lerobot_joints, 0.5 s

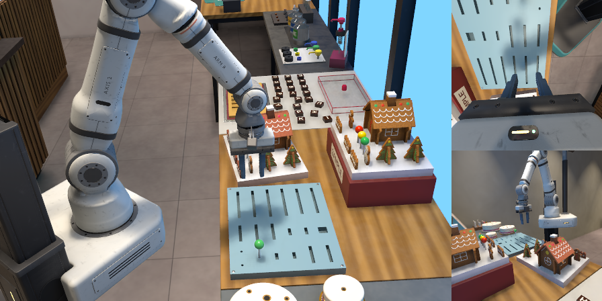R joints 33 17 129 1 35 -78, 388 -215 141, 0 1 -100, -69 72 0, 38. Torso joints 506. Base. Camera -428 -853 874, 63 56 -54, 64 -77 -6
{"j1.pos": 33.5, "j2.pos": 16.9, "j3.pos": 128.7, "j4.pos": 0.7, "j5.pos": 34.6, "j6.pos": -77.8, "grip.pos": 35, "t1.pos": 505.9, "forward.pos": 0.0, "left.pos": 0.0, "turn_left.pos": 0.0}

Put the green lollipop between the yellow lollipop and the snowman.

{"j1.pos": 52.4, "j2.pos": 18.4, "j3.pos": 131.6, "j4.pos": -0.2, "j5.pos": 30.1, "j6.pos": -93.6, "grip.pos": 35, "t1.pos": 505.9, "forward.pos": -0.1, "left.pos": 0.0, "turn_left.pos": 0.0}
